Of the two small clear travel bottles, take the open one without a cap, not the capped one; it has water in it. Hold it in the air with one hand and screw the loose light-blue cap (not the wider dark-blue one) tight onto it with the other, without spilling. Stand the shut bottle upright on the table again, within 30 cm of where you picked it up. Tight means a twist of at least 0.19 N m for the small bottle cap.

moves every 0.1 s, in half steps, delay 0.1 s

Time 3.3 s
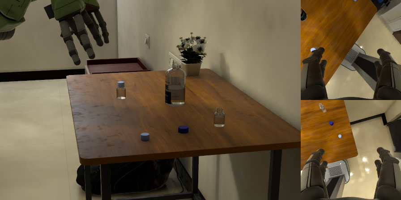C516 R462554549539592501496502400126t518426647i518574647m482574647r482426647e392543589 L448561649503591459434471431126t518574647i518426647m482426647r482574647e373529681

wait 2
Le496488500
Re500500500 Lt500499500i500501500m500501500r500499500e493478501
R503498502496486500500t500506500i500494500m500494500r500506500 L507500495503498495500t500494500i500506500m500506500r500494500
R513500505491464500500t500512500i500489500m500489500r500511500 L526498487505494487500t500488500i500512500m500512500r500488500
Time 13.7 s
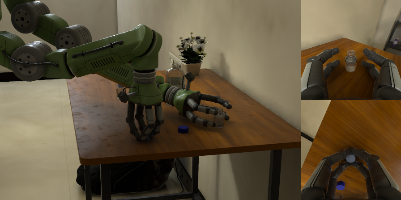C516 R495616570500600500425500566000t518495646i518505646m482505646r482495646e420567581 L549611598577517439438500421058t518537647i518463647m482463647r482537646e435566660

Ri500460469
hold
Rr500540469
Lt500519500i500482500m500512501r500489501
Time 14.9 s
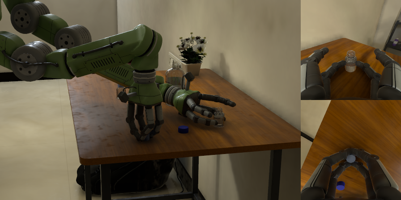C516 R495616570500600500425500566000t519496646i518505646m482504646r482495646e420567581 L549611598577517439438500421114t518566647i518436647m482479645r482521644e435566660

hold
R500472504498498499500e506496501 L496488502500502500500
R502446508498496499500 L494478503
R510428515500494500500e509486500 L489470507500502500500e485494510
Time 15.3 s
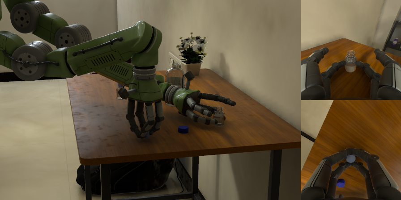C516 R496610570500600500424501565000t519496646i518505646m482504646r482495646e421565581 L549609598577517438438500422114t518567647i518436647m482479645r482521644e435564661

R517418523500492500500e519496499 L482466511500504500500e478500515
R530412540500490500500 L476460514500506500500
R544414555501488503500 L469462519500506500500
R555424568501488503500 L460464521500506500500
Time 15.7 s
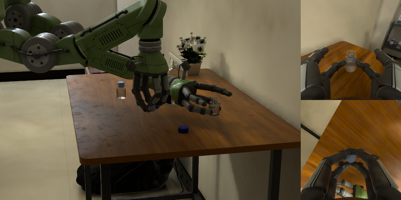C516 R502593578500600500420500559000t519496646i518505646m482504646r482495646e430557582 L544602601575518436435500424114t518566647i518436647m482479645r482521644e429563664

R562434577500490500500 L458464522498506499500e452512523
R566446582501490498500 L457470524498506499500
R566458582501488498500 L458474525498506499500
R563472580501490498500 L460476521498506499500
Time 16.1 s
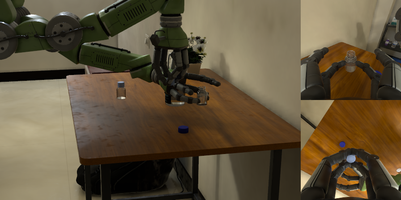C516 R517581595499600500415500553000t519496646i518505646m482504646r482495646e445546589 L535595606572518433432500427114t518566647i518436647m482479645r482521644e418563669

R558486572499492497500 L464480519501506498500
R547498559500492496500 L471486515
R534508545502494497500 L478490510498504499500
R517508523
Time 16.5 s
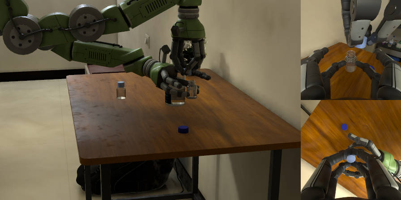C516 R527580608500600499412500548000t519496646i518505646m482504646r482495646e455543594 L529593609571518431430500428114t518566647i518436647m482479645r482521644e413563672

L496496500
hold
hold
hold
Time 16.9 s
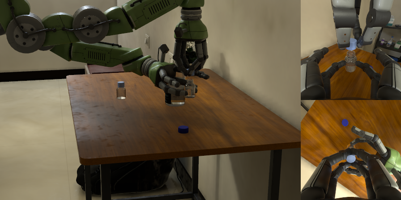C516 R529580609500600500412500547000t519496646i518505646m482504646r482495646e457544596 L529592609570517431429500429114t518566647i518436647m482479645r482521644e412563672

L499498502
hold
R498500499 L499500502
hold
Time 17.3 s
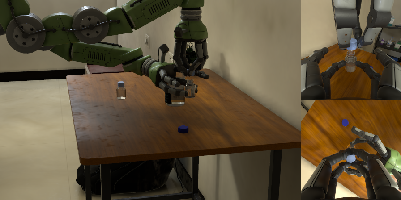C516 R529581609500600500412500548000t519496646i518505646m482504646r482495646e457545595 L529592610570517431429500429114t518566647i518436647m482479645r482521644e412563672

hold
hold
R497500501500458500500
R497500501500418500500
